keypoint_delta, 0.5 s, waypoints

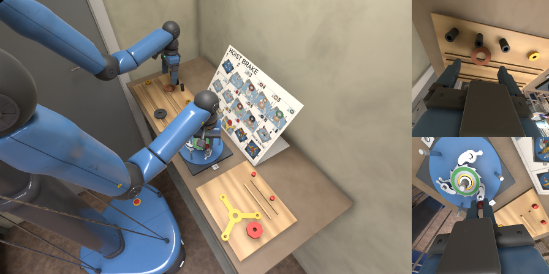R -3 702 483, 0 100 -1, 100 0 -2, 15. L -189 705 898, -17 98 -10, 52 0 -86, 87. Base. Camera 790, -1 80 60, 100 1 0

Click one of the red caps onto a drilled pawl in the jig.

R501513500507500501490500502 L500500500 B500500500
